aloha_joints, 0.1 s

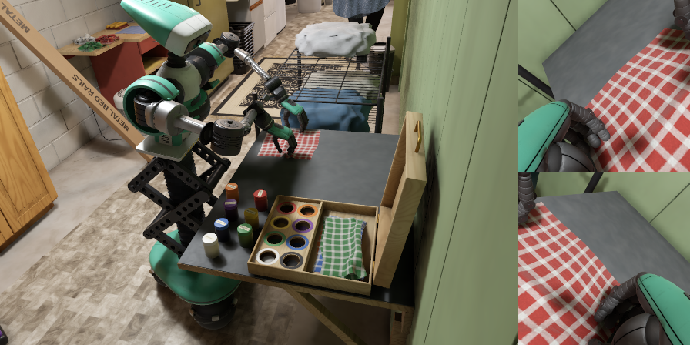R joints 89 16 -102 113 -144 77 -87, 416 97 26, 2 5 -100, 96 26 3, 20, tips 15 30 124, 21 64 125, 4 65 125, -12 64 121, -28 66 109. L joints 77 96 -94 131 49 -35 42, 413 300 16, 3 -4 -100, -97 23 -4, 44, tips 15 -17 125, 21 -76 125, 4 -76 126, -13 -77 122, -28 -79 109. Torso joints 217. Base. Camera 776 -1253 837, -28 79 -55, 96 29 -8
[1.340, 1.668, -1.638, 2.290, 0.856, -0.609, 0.729, 0.46, 0.015, -0.017, 0.125, 0.021, -0.076, 0.125, 0.004, -0.076, 0.126, -0.013, -0.077, 0.122, -0.028, -0.079, 0.109, 1.560, 0.286, -1.778, 1.977, -2.511, 1.344, -1.526, 0.20, 0.015, 0.030, 0.124, 0.021, 0.064, 0.125, 0.004, 0.065, 0.125, -0.012, 0.064, 0.121, -0.028, 0.066, 0.109, 0.217, 0.000, 0.000, 0.000]

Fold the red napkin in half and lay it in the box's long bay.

[1.337, 1.666, -1.644, 2.286, 0.844, -0.601, 0.736, 0.45, 0.016, -0.018, 0.125, 0.021, -0.076, 0.125, 0.004, -0.076, 0.125, -0.013, -0.077, 0.122, -0.028, -0.079, 0.109, 1.560, 0.286, -1.777, 1.975, -2.509, 1.343, -1.528, 0.22, 0.015, 0.028, 0.124, 0.021, 0.065, 0.125, 0.004, 0.066, 0.125, -0.012, 0.066, 0.122, -0.028, 0.069, 0.109, 0.216, 0.000, 0.000, 0.000]
